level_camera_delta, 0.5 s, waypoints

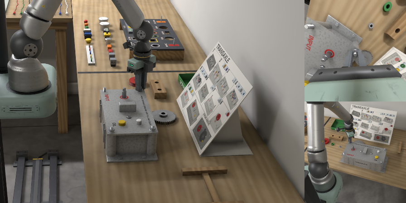R 4 842 1759, 0 100 0, 67 0 75, 16. Camera 957, 3 46 89, 100 -6 0

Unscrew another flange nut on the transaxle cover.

R500500501500374500484
